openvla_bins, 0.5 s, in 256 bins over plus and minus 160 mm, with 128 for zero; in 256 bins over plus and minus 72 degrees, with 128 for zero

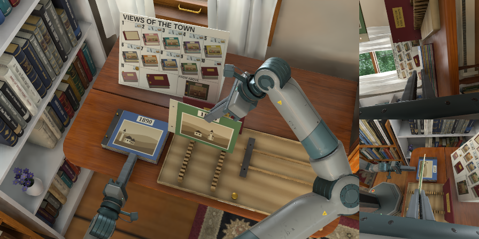R 88 -9 1115, -52 37 77, 35 -73 59, 4. L -168 139 1370, 31 -80 51, 2 54 84, 12. Base. Camera 1305, -4 -49 -87

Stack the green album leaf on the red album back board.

140 126 136 99 116 148 0 126 120 106 128 129 128 48 128 128 128
